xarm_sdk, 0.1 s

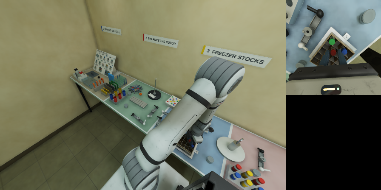R -56 -388 843, 0 0 -100, -72 69 0, 27. Base. Camera -23 86 1580, 48 -57 -67, -76 -64 0
arm.set_servo_cartesian([-56.1, -387.7, 842.8, -179.9, 0.1, -133.6])
arm.set_gripper_position(208)
base.move(0.0, 0.0, 0.0)

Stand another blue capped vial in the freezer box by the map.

arm.set_servo_cartesian([-55.9, -388.2, 851.6, -179.9, 0.1, -133.6])
